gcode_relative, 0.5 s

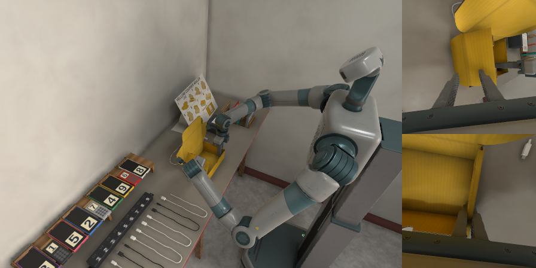R 585 -117 25, 0 -2 -100, -6 -100 2, 9. L 607 128 105, 14 -64 -76, -4 -77 64, 50. Base. Camera 253 928 1096, 31 -70 -64, -91 -42 2

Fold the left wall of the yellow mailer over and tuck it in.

T1 G91 G1 X0.0 Y0.0 Z0.0 A0.0 B0.0 C0.0 S0.0
T2 G91 G1 X1.1 Y-7.2 Z-16.9 A-3.6 B5.1 C-4.6 S50.1
